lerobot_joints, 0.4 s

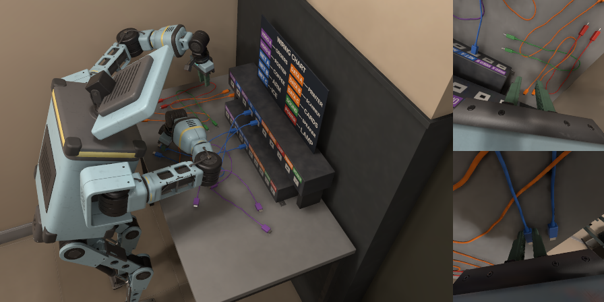R joints 102 -5 -95 93 90 -71 -39, 313 164 15, -24 25 -94, -71 -70 0, 15. L joints 123 50 -87 91 91 -97 57, 555 310 193, 10 3 -99, -27 96 0, 29. Torso joints 429. Base. Camera 59 -1125 1388, 26 62 -74, 93 -38 1
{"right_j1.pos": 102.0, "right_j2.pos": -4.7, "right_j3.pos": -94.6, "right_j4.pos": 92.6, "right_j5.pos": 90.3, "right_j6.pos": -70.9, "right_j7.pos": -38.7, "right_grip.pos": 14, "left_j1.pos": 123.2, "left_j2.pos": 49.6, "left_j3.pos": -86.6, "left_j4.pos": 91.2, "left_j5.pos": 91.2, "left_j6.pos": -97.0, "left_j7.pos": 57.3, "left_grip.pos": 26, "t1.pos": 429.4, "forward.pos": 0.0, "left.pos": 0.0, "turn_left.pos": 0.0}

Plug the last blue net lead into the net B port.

{"right_j1.pos": 103.6, "right_j2.pos": -4.7, "right_j3.pos": -94.2, "right_j4.pos": 93.2, "right_j5.pos": 91.5, "right_j6.pos": -71.0, "right_j7.pos": -38.1, "right_grip.pos": 0, "left_j1.pos": 123.2, "left_j2.pos": 49.6, "left_j3.pos": -86.6, "left_j4.pos": 91.2, "left_j5.pos": 91.2, "left_j6.pos": -97.0, "left_j7.pos": 57.3, "left_grip.pos": 26, "t1.pos": 429.5, "forward.pos": 0.0, "left.pos": 0.0, "turn_left.pos": 0.0}
